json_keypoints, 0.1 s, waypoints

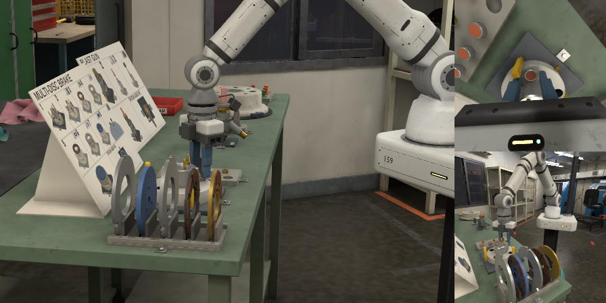R 595 -212 65, 0 -1 -100, -7 100 -1, 31. Base. Camera 1467 1197 545, -54 -80 -25, -83 55 2
{"arm": {"points": [594.5, -211.3, 184.7, 596.5, -238.1, 64.9, 593.2, -186.8, 64.5]}, "base": [0.0, 0.0, 0.000]}

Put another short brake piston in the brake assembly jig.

{"arm": {"points": [582.0, -254.1, 231.4, 584.3, -286.2, 111.7, 580.3, -223.9, 111.1]}, "base": [0.1, -0.1, 0.001]}
